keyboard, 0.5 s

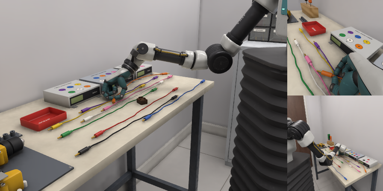R -120 390 1047, 1 88 -48, -100 0 -3, 0, tips 18 38 106, 19 54 107, 7 44 64, -10 41 58, -21 41 52. Base. Camera 390, 0 33 94, 100 1 0

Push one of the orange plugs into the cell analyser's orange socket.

> a14 r27 w6 i18 q4 j6 thumb -1 -4 2 index -1 4 3 middle 0 1 0 ring 0 1 0
